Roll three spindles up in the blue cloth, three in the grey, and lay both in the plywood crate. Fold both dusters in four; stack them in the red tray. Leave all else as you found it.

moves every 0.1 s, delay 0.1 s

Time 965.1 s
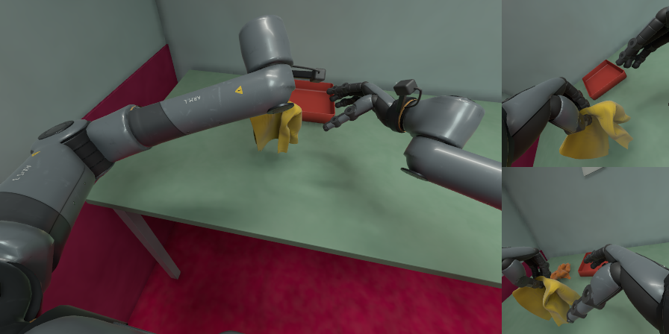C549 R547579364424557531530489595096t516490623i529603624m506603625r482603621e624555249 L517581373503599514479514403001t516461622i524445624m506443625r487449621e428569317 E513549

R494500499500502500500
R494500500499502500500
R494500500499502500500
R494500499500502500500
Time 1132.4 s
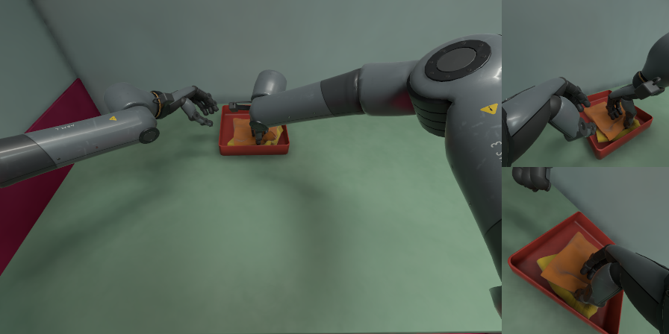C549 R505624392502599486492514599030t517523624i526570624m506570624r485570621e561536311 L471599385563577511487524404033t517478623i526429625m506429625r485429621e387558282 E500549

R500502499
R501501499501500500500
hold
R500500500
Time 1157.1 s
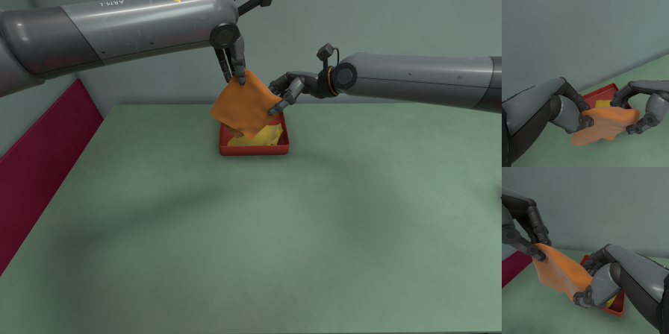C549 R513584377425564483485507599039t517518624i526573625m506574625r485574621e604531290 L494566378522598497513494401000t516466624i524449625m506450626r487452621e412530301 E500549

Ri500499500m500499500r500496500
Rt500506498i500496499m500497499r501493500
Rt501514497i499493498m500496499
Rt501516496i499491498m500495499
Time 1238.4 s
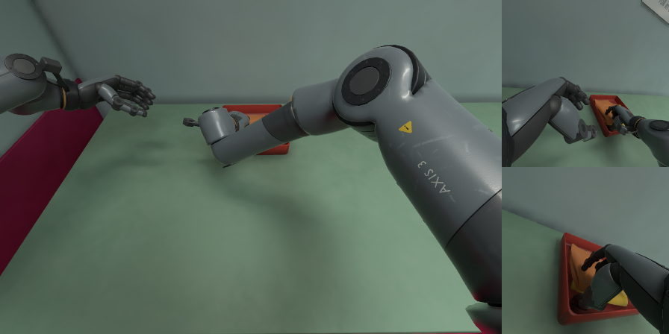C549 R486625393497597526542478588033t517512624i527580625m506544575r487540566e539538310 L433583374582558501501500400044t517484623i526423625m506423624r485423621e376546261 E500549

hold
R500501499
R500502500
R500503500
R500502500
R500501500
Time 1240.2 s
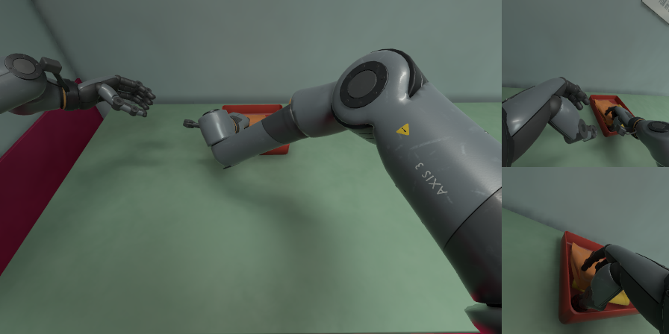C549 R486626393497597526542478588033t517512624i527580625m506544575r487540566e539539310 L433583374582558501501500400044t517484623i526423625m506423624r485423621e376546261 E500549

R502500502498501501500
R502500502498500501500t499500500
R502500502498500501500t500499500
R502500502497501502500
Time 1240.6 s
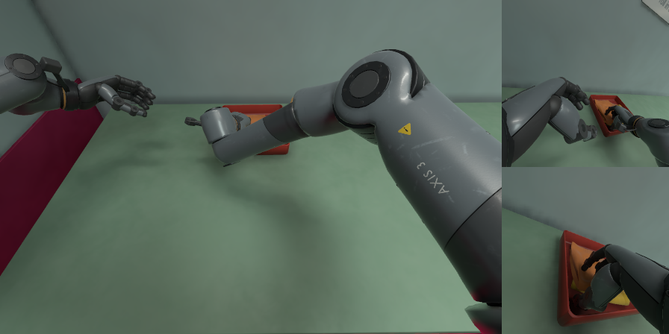C549 R487626393496597524543480588032t517513623i527580625m506544575r487540566e540540310 L433583374582558501501500400044t517484623i526423625m506423624r485423621e376546261 E500549

R502500502497501502500
R502500503498501501500
R502500502498501501500
R501500501497501501500
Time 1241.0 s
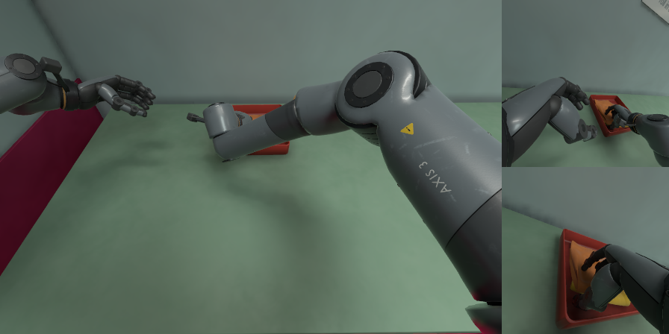C549 R487626394494598520544485588033t517512623i527580625m506544575r487540566e540540310 L433583374582558501501500400044t517484623i526423625m506423624r485423621e376546261 E500549

R502500502497501502500
hold
R501500501498500501500
hold
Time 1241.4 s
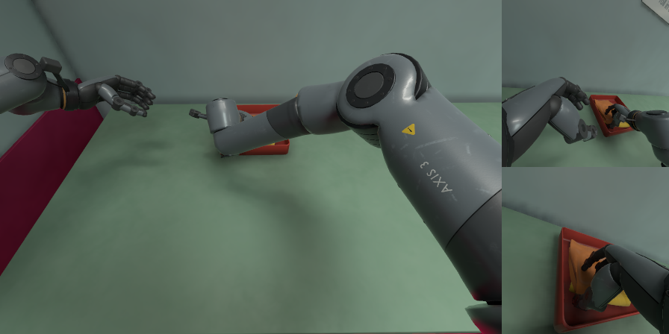C549 R488626395492598516546489588033t517512623i527580625m506544575r487540566e541541310 L433583374582558501501500400044t517484623i526423625m506423624r485423621e376546261 E500549

R501500501
hold
R500500500500501500500
hold
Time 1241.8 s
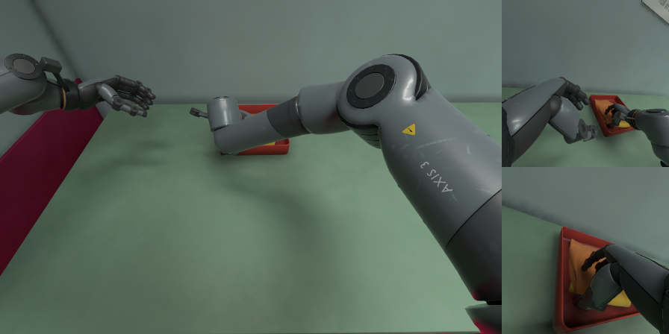C549 R488627395492599515546491588033t517512623i527580625m506544575r487540566e541541310 L433583374582558501501500400044t517484623i526423625m506423624r485423621e376546261 E500549

hold
hold
R500501500
hold
R500502500
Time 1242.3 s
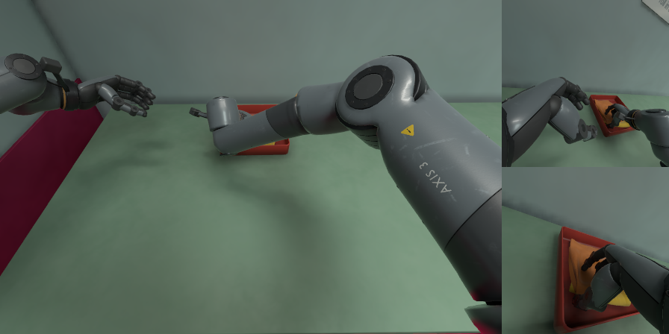C549 R488627395492599515546491588033t517512623i527580625m506544575r487540566e541541310 L433583374582558501501500400044t517484623i526423625m506423624r485423621e376546261 E500549

hold
hold
hold
R501500500t500505500i500495500
R501500500499500501500
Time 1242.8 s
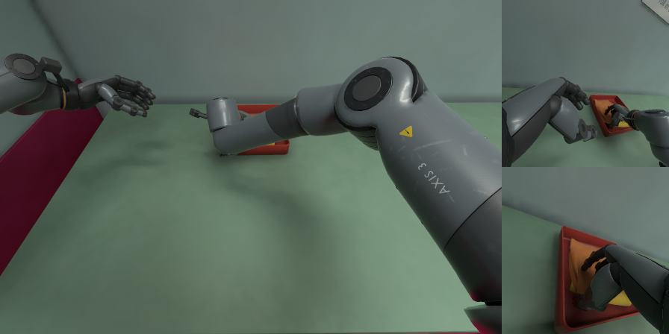C549 R488627395492599515546490588033t517512623i527580625m506544575r487540566e541542310 L433583374582558501501500400044t517484623i526423625m506423624r485423621e376546261 E500549

R501500501t500505500
R501500501498499501500i500497500
R500500501t500509500i499491499m500500498r500501498
R501500501498500501500t501515498i499484497m500500497r500500497
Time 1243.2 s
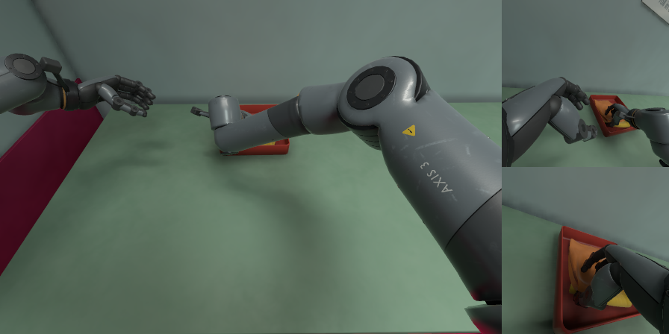C549 R488627396491599513546493589025t517518623i526576625m506544575r487540566e542542311 L433583374582558501501500400044t517484623i526423625m506423624r485423621e376546261 E500549

R501500501498500501500t501516497i499483496m500500497r500500497
R501500502498500501500t501510498i499490498m500500497r500500497
R501500502t500502500i500498501m500500497r500500497
R501500501499500500500t499498501i500502502m500500497r500500497
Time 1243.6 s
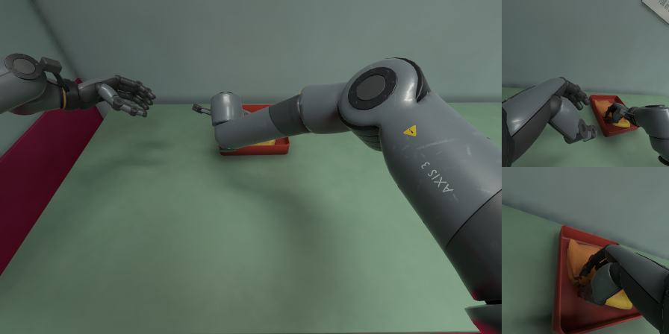C549 R489627396489599510546496589002t518533621i525560622m506544571r487540562e542542311 L433583374582558501501500400044t517484623i526423625m506423624r485423621e376546261 E500549

R501500501499500500500i500503501m500500497r500500497
Rt499499501i500502501m500500497r500501498
Rt500499501i500502501m500500499r500501500
Rt500498501i500502501m500500501r500501502
Rt500499501m500500503r500500503
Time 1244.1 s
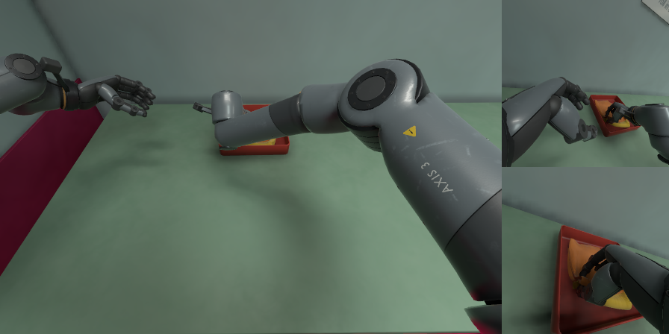C549 R489627396489599510546497589006t517530623i525561624m506544567r487541560e542543311 L433583374582558501501500400044t517484623i526423625m506423624r485423621e376546261 E500549

Rm500500503r500500503
Rm500500503
Rm500500503r500500502
R500500500499500501500
R500500501498500501500r500499502
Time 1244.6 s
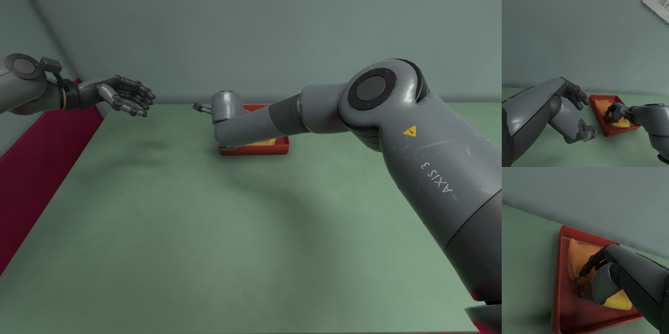C549 R489627396489599510546496589007t517529624i525562624m506544571r487541563e542543311 L433583374582558501501500400044t517484623i526423625m506423624r485423621e376546261 E500549

R501500501497500501500m500500501
R500500500497500502500
R501500501496500502500i500501501
R501499501495500502500
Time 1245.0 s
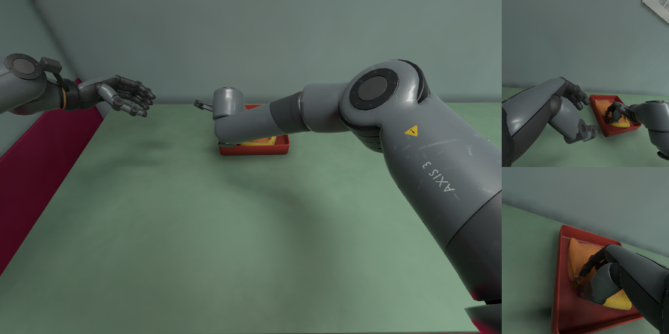C549 R489626396487599506546501589007t517529624i525562624m506544573r487540565e543543311 L433583374582558501501500400044t517484623i526423625m506423624r485423621e376546261 E500549

R500499501495500502500
R501500501495500503500t500501500
R500500500495500503500
R501499501495500502500m500500501
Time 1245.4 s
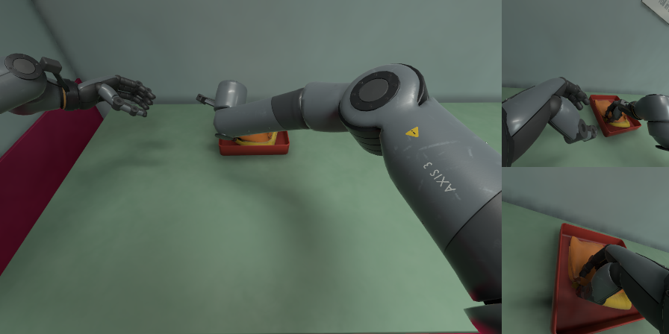C549 R489626397483599499546509588007t517529624i525562625m506544573r487540565e543544311 L433583374582558501501500400044t517484623i526423625m506423624r485423621e376546261 E500549

R500500501496500502500i500499500
R500500501496500502500
hold
R500500500499500501500t500501500
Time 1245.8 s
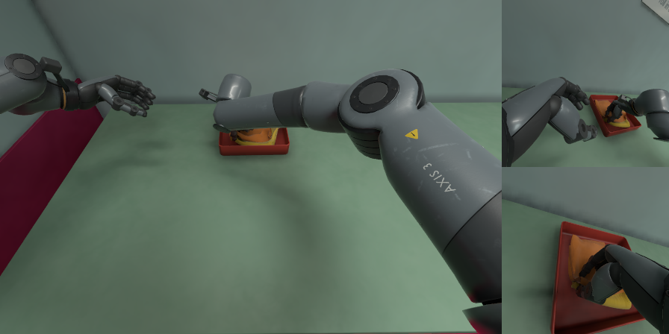C549 R489626397480598492545516588006t517530624i525562625m506544574r487540565e542546311 L433583374582558501501500400044t517484623i526423625m506423624r485423621e376546261 E500549

hold
hold
hold
R500498500
R500497500
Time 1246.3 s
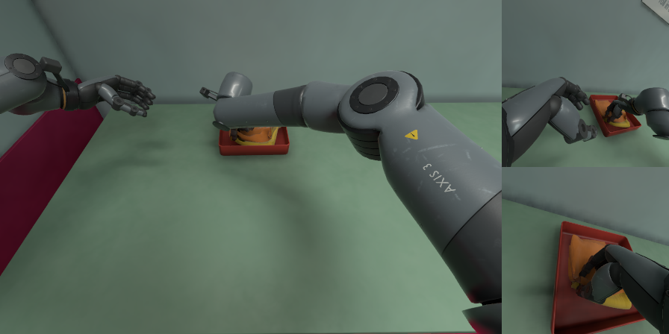C549 R489626397479597491545518587005t517531624i525562625m506544574r487540565e543546311 L433583374582558501501500400044t517484623i526423625m506423624r485423621e376546261 E500549

R500496500
R500496500
hold
hold
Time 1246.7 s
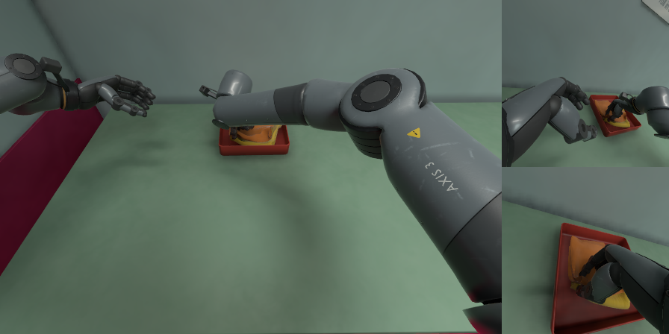C549 R489624397479597491545518587005t517531624i525562625m506544574r487540565e543545311 L433583374582558501501500400044t517484623i526423625m506423624r485423621e376546261 E500549

hold
Rt500504499i500496499
Rt500510497i499490497m500500497r500501498
Rt501516495i499485495r500500497
Ri499488495m500500497r500500497
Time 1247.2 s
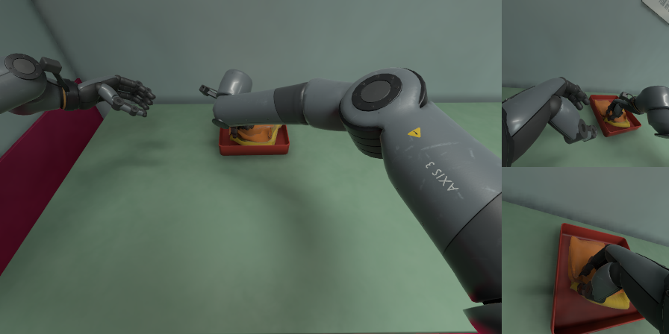C549 R489624397479597491545518587000t517537622i524555623m506544572r487541564e543545311 L433583374582558501501500400044t517484623i526423625m506423624r485423621e376546261 E500549

Rt501511497i499490496m500500497r500500497
Rm500500497r500500497
R500499499t502511496m500500497
Rt502511496i499489495m500500497r500501497
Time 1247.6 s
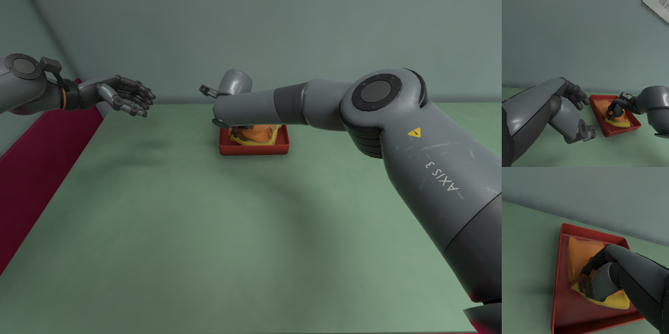C549 R489624397479597491545518587000t516539622i524554623m506544568r487541560e543545311 L433583374582558501501500400044t517484623i526423625m506423624r485423621e376546261 E500549

Rm500500497
Rt502511496m500500497
Rm500501498r500501499
Rm500501498
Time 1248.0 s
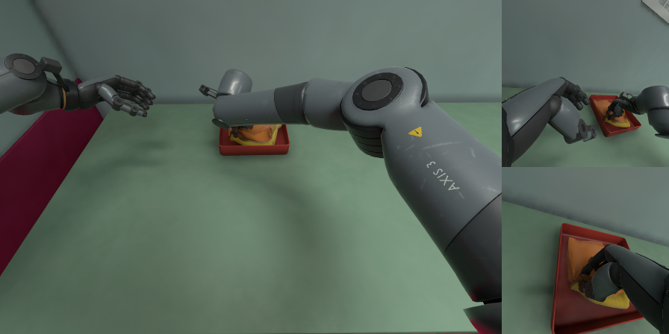C549 R489624397479597491545518587000t516539622i524554623m506544564r487542557e543545311 L433583374582558501501500400044t517484623i526423625m506423624r485423621e376546261 E500549

Rr500501499
R501499500
R501496500e498494500
R500494500e498492499
R499493499e499494500
R500493499499500500500e502496499
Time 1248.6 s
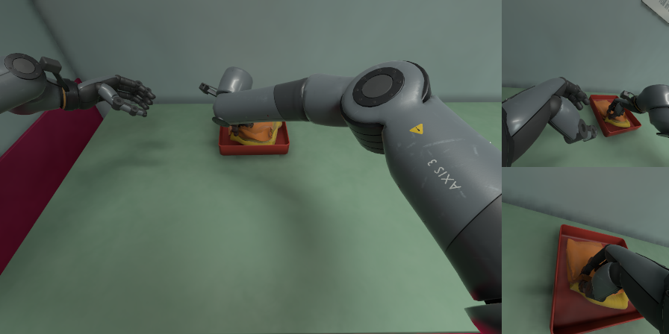C549 R489622397479597491545517587000t516539622i524554623m506545563r486543556e543543311 L433583374582558501501500400044t517484623i526423625m506423624r485423621e376546261 E500549

R500493499e502497500
R500494499
R500494499
R500495499
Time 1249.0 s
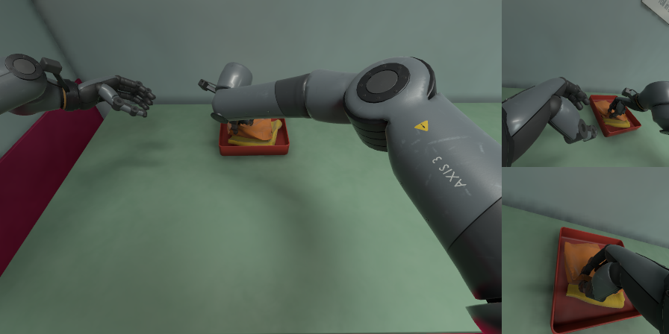C549 R489620396479597490545518587000t516539622i524554623m506545563r486543556e543542311 L433583374582558501501500400044t517484623i526423625m506423624r485423621e376546261 E500549

hold
hold
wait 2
R501498500501500500500
R501495501
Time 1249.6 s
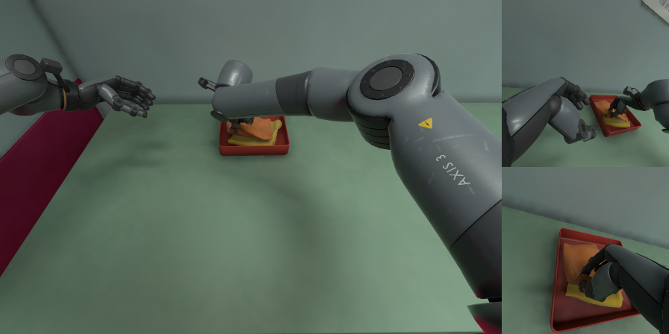C549 R489619396479597490545518587000t516539622i524554623m506545563r486543556e544541311 L433584374582558501501500400044t517484623i526423625m506423624r485423621e376546261 E500549

R502491501502499499500
R503488501504499499500
R504486502505499499500
R504484502505499499500
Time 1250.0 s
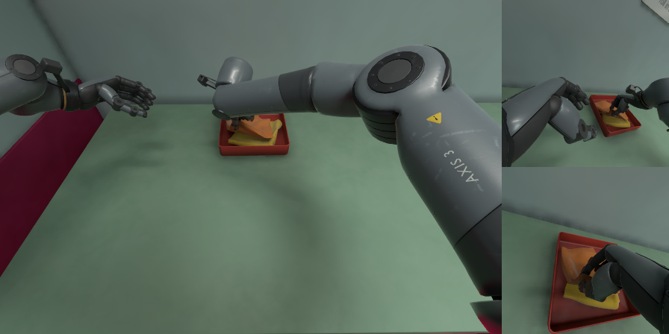C549 R490615397480598494545514588000t516539622i524554623m506545563r486543556e546538311 L433584374582558501501500400044t517484623i526423625m506423624r485423621e376546261 E500549

R505482503504499499500
R505482503504498499500
R505482503505498499500
R506482503505498499500e506485497
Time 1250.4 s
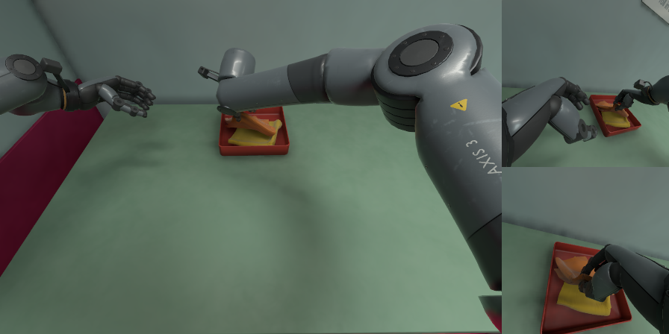C549 R492608398482598500543508590000t516539622i524554623m506545563r486543556e549533310 L433584374582558501501500400044t517484623i526423625m506423624r485423621e376546261 E500549

R506480504505497500500
R507480505505496500500
R507480505505496499500
R507479505505497499500
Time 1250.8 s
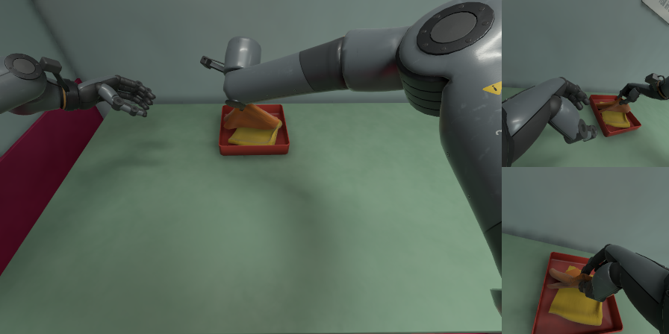C549 R494599400482598507539500592000t516539622i524554623m506545563r486543556e553526309 L433583374582558501501500400044t517484623i526423625m506423624r485423621e376546261 E500549

R507479504505496500500
R507478504505495500500
R506476503504495500500e509486495
R505475501503495500500
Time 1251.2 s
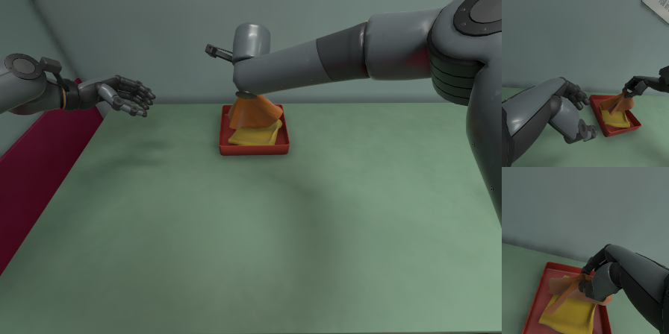C549 R497590402483597514533492594000t516539622i524554623m506545563r486543556e558522307 L433583374582558501501500400044t517484623i526423625m506423624r485423621e376546261 E500549

R505475500503494500500
R505474500503494501500
R504474498502494502500
R503475495501494501500
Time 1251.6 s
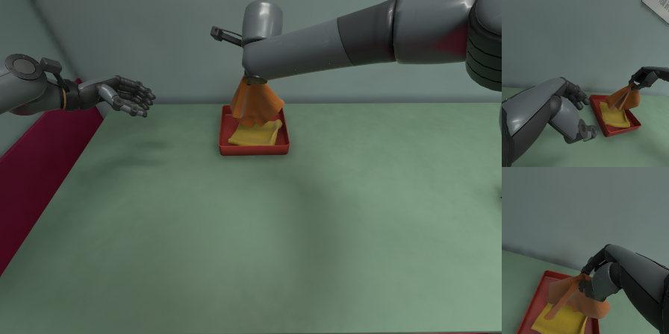C549 R500579403481597517525488596000t516539622i524554623m506545563r486543556e563517305 L433583374582558501501500400044t517484623i526423625m506423624r485423621e376546261 E500549

R504478490500494501500e513486490
R503480484499494502500
R503481480499495502500
R504483478498495502500
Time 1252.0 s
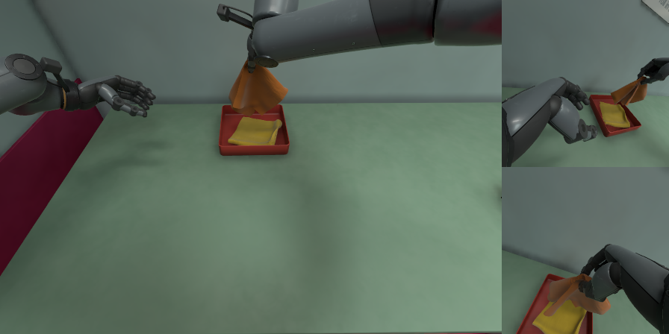C549 R501569399477596516516488598000t516539622i524554623m506545563r486543556e570511301 L433583374582558501501500400044t517484623i526423625m506423624r485423621e376546261 E500549

R503486476497495502500
R502489475497495502500
R501492474497496501500
R501496473497496501500e514491487
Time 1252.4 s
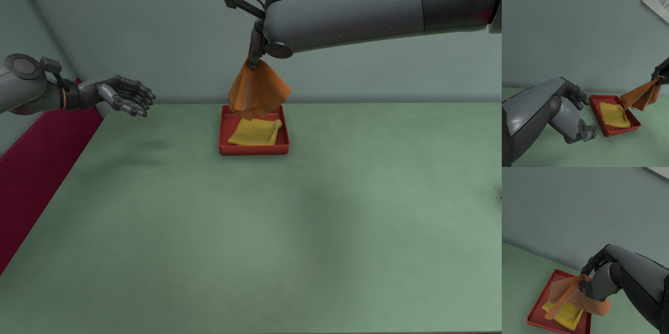C549 R502563388473596512510491599000t516539622i524554623m506545563r486543556e578507295 L433583374582558501501500400044t517484623i526423625m506423624r485423621e376546261 E500549

R501498472497496501500
R501499471497497501500
R500500471497497501500
R500500472497497501500
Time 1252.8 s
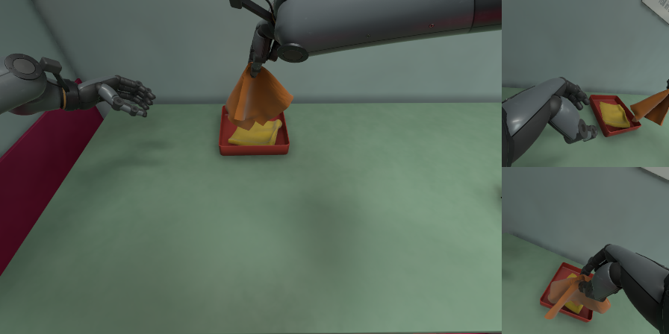C549 R502562376471596506505495600000t516539622i524554623m506545563r486543556e585504290 L433583374582558501501500400044t517484623i526423625m506423624r485423621e376546261 E500549

R501500475497497501500
R501500478497497501500e509496490
R500500484
R500500491499499500500
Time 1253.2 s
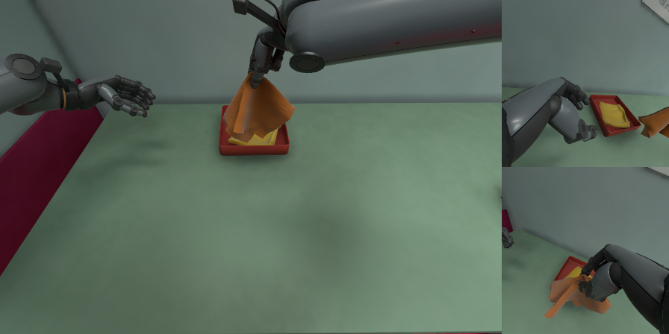C549 R502562364469595502500498600000t516539622i524554623m506545563r486543556e590503285 L433583374582558501501500400044t517484623i526423625m506423624r485423621e376546261 E500549

R500500496499499500500
R500500499
hold
hold
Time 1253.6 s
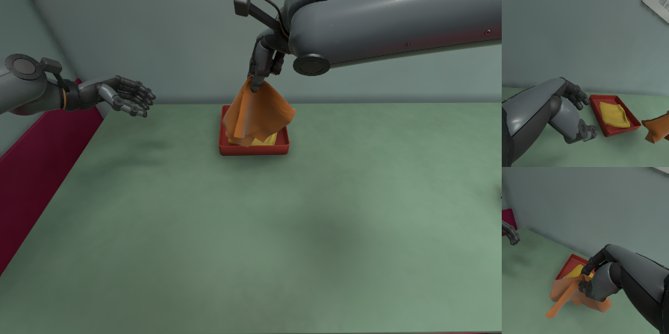C549 R502562362469595500499499600000t516539622i524554623m506545563r486543556e591503284 L433583374582558501501500400044t517484623i526423625m506423624r485423621e376546261 E500549

hold
hold
hold
hold
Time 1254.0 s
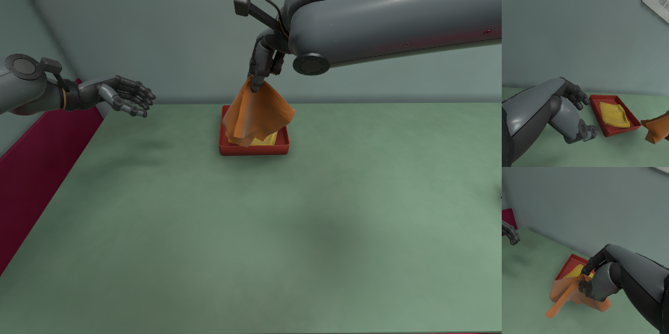C549 R502562362469595500499500600000t516539622i524554623m506545563r486543556e591503284 L433583374582558501501500400044t517484623i526423625m506423624r485423621e376546261 E500549

hold
hold
hold
hold
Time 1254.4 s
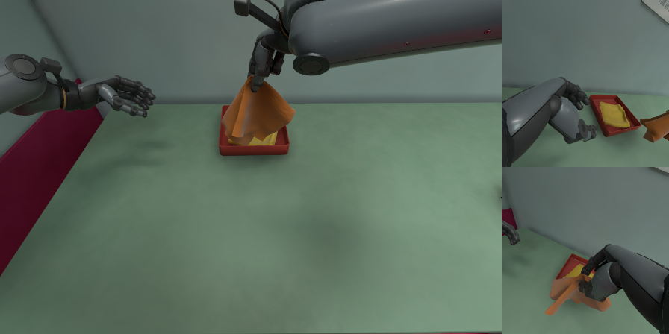C549 R502562362469595500499500600000t516539622i524554623m506545563r486543556e591503284 L433583374582558501501500400044t517484623i526423625m506423624r485423621e376546261 E500549

hold
hold
hold
hold
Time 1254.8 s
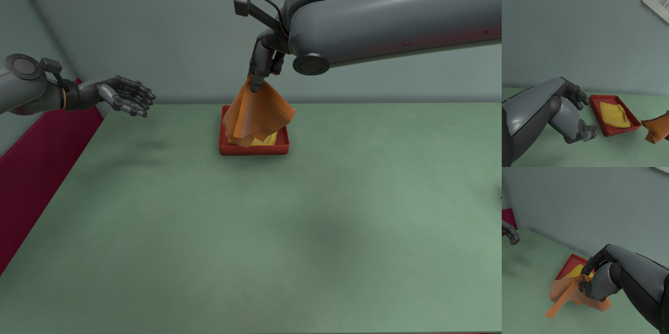C549 R502562362469595500499500600000t516539622i524554623m506545563r486543556e591503284 L433583374582558501501500400044t517484623i526423625m506423624r485423621e376546261 E500549

hold
hold
hold
hold
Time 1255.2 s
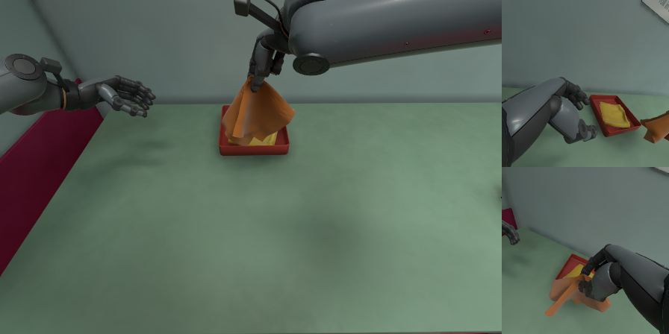C549 R502562362469595500499500600000t516539622i524554623m506545563r486543556e591503284 L433583374582558501501500400044t517484623i526423625m506423624r485423621e376546261 E500549

hold
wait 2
L501500500501501501500t500498500i500501500m500501500r500502500
L501500499503502501500t500496500i500502500
R500500501500501500500 L503499499506503502500t500491500i500505500m500502500
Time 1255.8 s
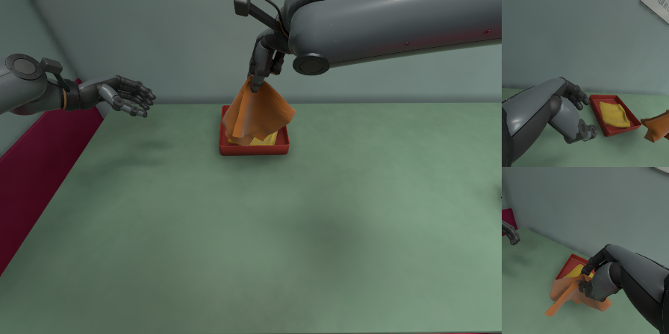C549 R502562362469595500499500600000t516539622i524554623m506545563r486543556e591503284 L434583374581558501500501400043t517483623i526423625m506424624r485424621e376546261 E500549

L504499498508505504500t500498500i500501500m500501500
R500500502500501500500 L505499498510506505500t500502500
R500500502500502500500 L505499498512507505500
R500500502 L505499497512507505500
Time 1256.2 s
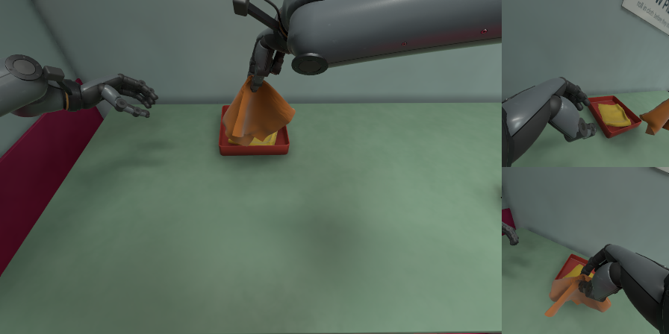C549 R502562363469595500500500600000t516539622i524554623m506545563r486543556e591503285 L435583373578563503492514401038t517480623i526425625m506425624r485424621e376548261 E500549

R500499502500501500500 L506499497512507505500
R500499502500501500500 L506500497512507505500
R500499501500501500500 L506500497512507505500
R500500501500501500500 L506499498513507506500
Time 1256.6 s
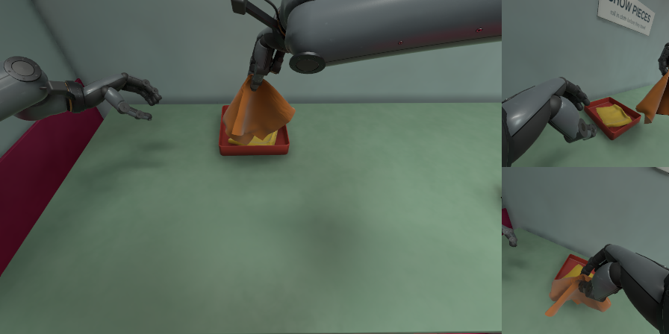C549 R502562364469595501502500600000t516539622i524554623m506545563r486543556e590503285 L437583372573568507480531407040t517481623i526425625m506425624r485424621e376551260 E500549

R500500502500502500500 L506499498513508506500
L506499497512508505500
R500500502500501500500 L505500497512507505500
R500500502500501500500 L506500497512507505500e501507501
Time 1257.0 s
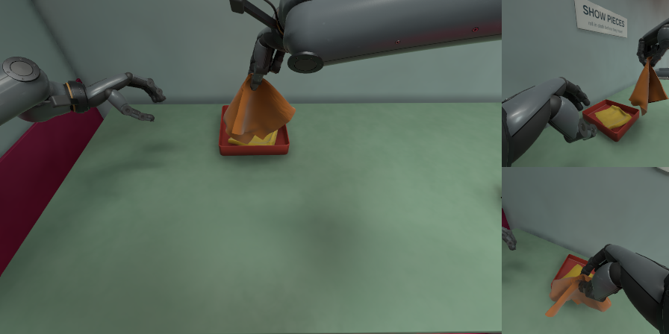C549 R502562364469595501504500600000t516539622i524554623m506545563r486543556e589503285 L440583371568573512466545418040t517481623i526425625m506425624r485424621e376555260 E500549

R500500502500502500500 L506499497512507505500e501507501
L506500497512507505500e501508501
R500499502500501500500 L506500497512507505500
R500499502500501500500 L505499498512507506500
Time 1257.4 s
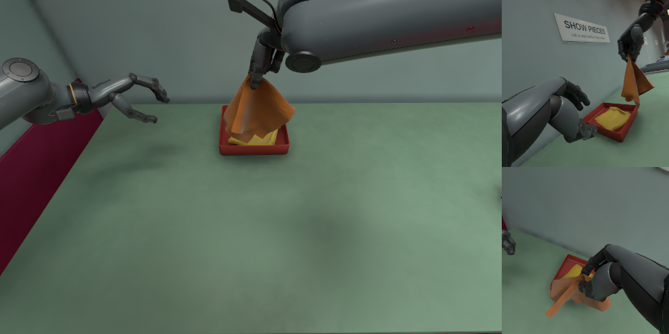C549 R502562365469595502506500600000t516539622i524554623m506545563r486543556e589502286 L442583370563575519454556431040t517481623i526425625m506425624r485425621e376558261 E500549

R500500502500501500500 L505500497512508506500
R501500502500502500500 L506500497512508505500
L506499497512507505500
R500500501501501500500 L505500497512507505500
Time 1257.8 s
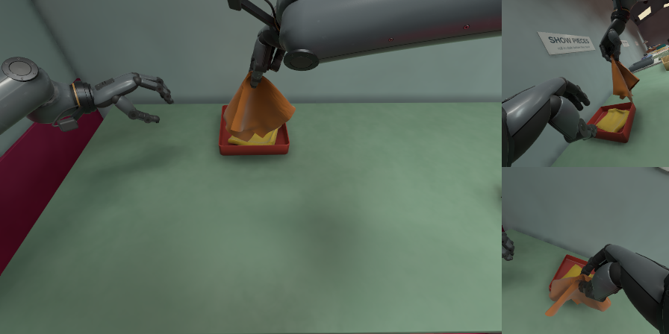C549 R502561366469595503509500600000t516539622i524554623m506545563r486543556e588502286 L445583369559576526442563449040t517481623i526425625m506425624r485424621e377563261 E500549

R500500501501501500500 L505500497512507505500
R500500502500501500500 L505500497512507506500
L506500497512507506500
R499500502500502500500 L506500497512507505500
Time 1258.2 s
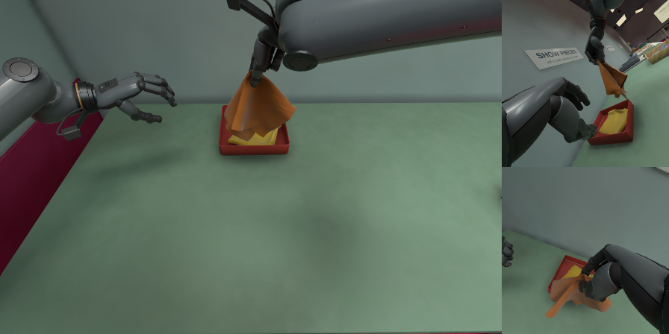C549 R502562367469595503510500599000t516539622i524554623m506545563r486543556e588502287 L447583368556576534432565467040t517481623i526425625m506425624r485424621e378567262 E500549

L505500497511507505500e502504502
R500499501 L503500498507504503500
hold
hold
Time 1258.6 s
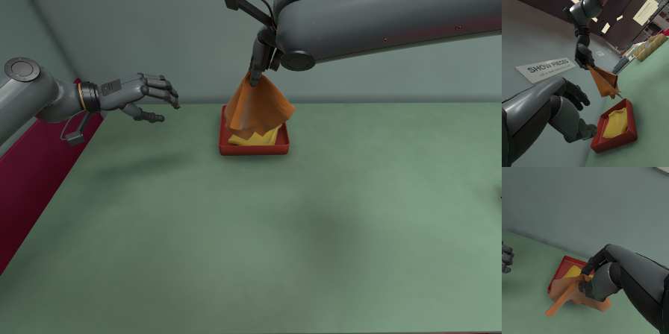C549 R502562367469595504512500599000t516539622i524554623m506545563r486543556e587502287 L449583368555574540426565482040t517481623i526425625m506425624r485424621e379569262 E500549

hold
hold
R500500501500501500500 L502500499505504503500
L505500498510507505500
R500500502500501500500 L506500497512507505500
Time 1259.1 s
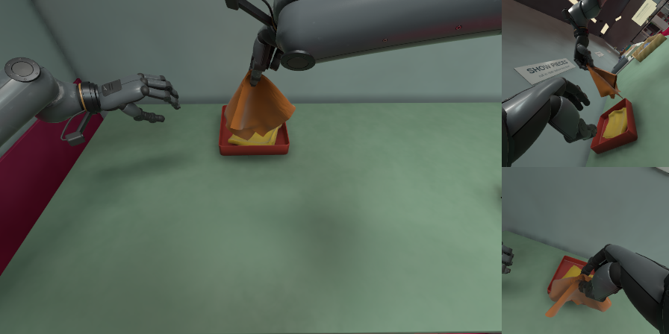C549 R502562368469595504512500599000t516539622i524554623m506545563r486543556e587502287 L449583368554574541424564485040t517481623i526425625m506425624r485424621e379570263 E500549

R500500502500502500500 L505501497512507505500
R500500501 L505501497512507505500
R500500501500501500500 L505500497512507506500
R500500502500501500500 L506500497512507506500
